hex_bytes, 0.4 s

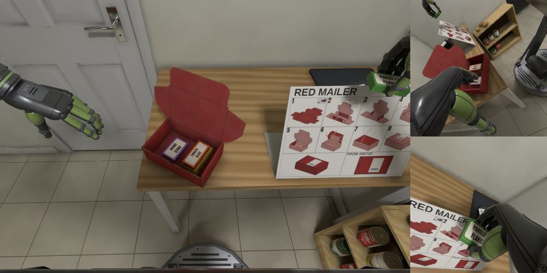R 406 286 360, 0 100 0, 25 0 97, 45, tips 15 15 125, 21 75 125, 4 75 125, -12 75 122, -28 73 109. L -322 384 286, 1 100 -1, -100 2 1, 96, tips 16 13 123, 21 -106 124, 4 -106 126, -13 -107 122, -27 -101 104. Base. Head 0 54. Camera 1419, 0 81 59, 100 0 0

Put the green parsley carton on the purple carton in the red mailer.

8097FB7FB800800800AF57F48007F78008008008008008008008008008008008007FF80980380080080000080080080080080080080080080080080080080080080076BDBC5A7800800
